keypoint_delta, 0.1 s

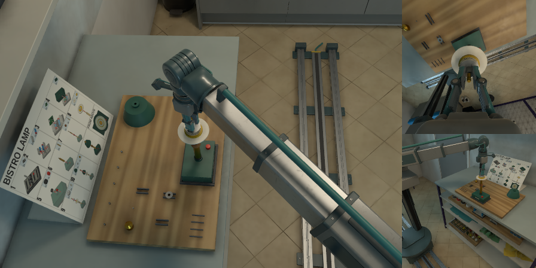R -103 938 625, 0 100 0, 47 0 88, 14. Base. Camera 1218, -7 85 53, 100 8 0

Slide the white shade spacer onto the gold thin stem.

R500501500495500490505500510 B500500500
